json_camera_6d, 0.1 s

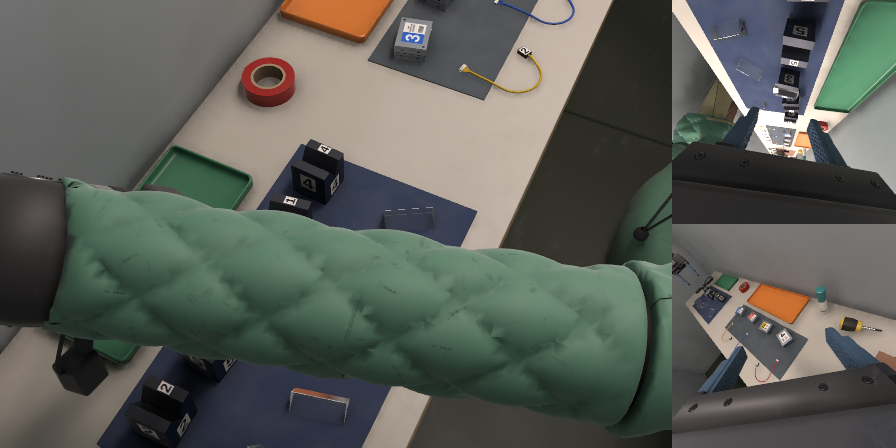R 309 -624 988, -71 66 24, -34 -62 70, 110. L -96 23 632, 38 4 92, -80 -49 35, 68. Camera 1491, -2 -56 -83
{"right": {"position": [0.309, -0.624, 0.988], "rotation": [-0.618, -0.414, -0.669, -0.345, -0.622, 0.703], "gripper": 0.110}, "left": {"position": [-0.096, 0.023, 0.632], "rotation": [-0.468, 0.871, 0.151, -0.797, -0.490, 0.352], "gripper": 0.068}}

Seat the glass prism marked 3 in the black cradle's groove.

{"done": true}
